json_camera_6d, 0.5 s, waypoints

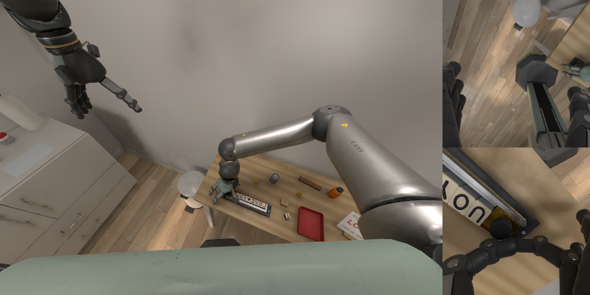R 29 209 708, 0 60 80, -91 33 -25, 0, tips 0 -7 127, 23 79 144, 0 4 129, -23 78 145. L -318 -112 420, 0 61 79, 100 -3 3, 126, tips 0 76 145, 23 -74 147, 0 -74 147, -23 -74 147. Base. Camera 729, 0 -61 -79
{"right": {"position": [0.029, 0.209, 0.708], "rotation": [0.415, 0.727, -0.548, -0.910, 0.333, -0.247], "gripper": 0.000, "thumb": [0.000, -0.007, 0.127], "index": [0.023, 0.079, 0.144], "middle": [0.000, 0.004, 0.129], "ring": [-0.023, 0.078, 0.145]}, "left": {"position": [-0.318, -0.112, 0.420], "rotation": [-0.044, -0.790, 0.611, 0.999, -0.035, 0.027], "gripper": 0.126, "thumb": [0.000, 0.076, 0.145], "index": [0.023, -0.074, 0.147], "middle": [0.000, -0.074, 0.147], "ring": [-0.023, -0.074, 0.147]}, "base": [0.000, 0.000, 0.000]}

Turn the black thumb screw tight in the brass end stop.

{"right": {"position": [0.046, 0.194, 0.711], "rotation": [0.414, 0.723, -0.553, -0.910, 0.332, -0.247], "gripper": 0.000, "thumb": [0.000, -0.001, 0.123], "index": [0.023, 0.081, 0.143], "middle": [0.000, -0.010, 0.120], "ring": [-0.023, 0.082, 0.143]}, "left": {"position": [-0.315, -0.112, 0.419], "rotation": [-0.044, -0.791, 0.610, 0.999, -0.033, 0.028], "gripper": 0.126, "thumb": [0.000, 0.076, 0.145], "index": [0.023, -0.074, 0.147], "middle": [0.000, -0.074, 0.147], "ring": [-0.023, -0.074, 0.147]}, "base": [0.000, 0.000, -0.001]}
